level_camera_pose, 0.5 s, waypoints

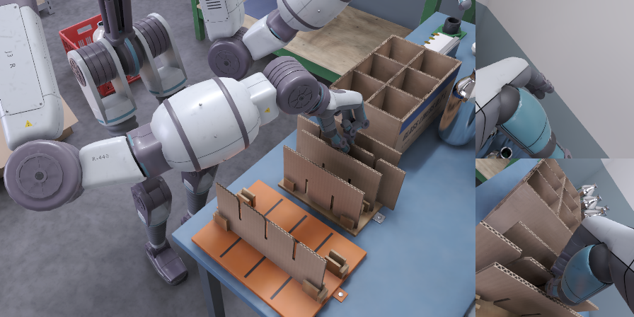R 209 725 705, 29 94 -19, 75 -10 65, 0, tips 22 46 153, 25 65 155, 9 54 89. L 464 444 826, 44 40 -80, -89 9 -45, 119, tips 21 14 152, 30 -130 154, 6 -130 154. Camera 1603, -3 74 68, 100 5 0
R552681426529594481575490565000t500500500i500500500m500500500 L616611456544540420411509455119t500500500i500500500m500500500

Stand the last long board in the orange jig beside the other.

R552669426529594481575490565000t502513496i502489495m500500492
